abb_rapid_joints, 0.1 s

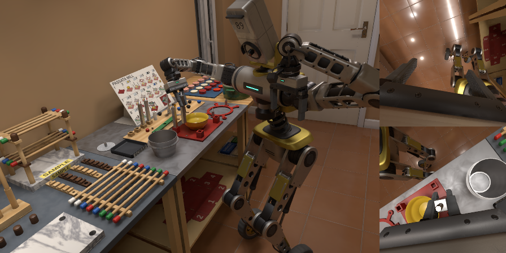R joints 112 94 -94 122 -56 93 -63, 292 -305 201, -5 47 -88, 99 11 1, 18. L joints 164 74 -117 124 134 -115 52, 240 299 326, 0 0 -100, -8 -100 0, 110. Torso joints 351. Base. Camera 931 892 709, -44 -79 -43, -85 52 -10
T_ROB_R: MoveAbsJ [111.8,93.6,-93.8,121.7,-55.7,93.5,-62.9], vmax, fine, tool0;
T_ROB_R: g_MoveTo 17.8;
T_ROB_L: MoveAbsJ [164.4,73.6,-116.9,124.4,133.6,-115.3,51.7], vmax, fine, tool0;
T_ROB_L: g_MoveTo 110.0;
Set_torso [350.9];
Set_base [0.0,0.0,0.0];

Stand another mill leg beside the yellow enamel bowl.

T_ROB_R: MoveAbsJ [111.2,92.4,-92.6,129.8,-51.8,93.8,-65.3], vmax, fine, tool0;
T_ROB_R: g_MoveTo 0.0;
Set_base [-0.1,0.1,0.0];
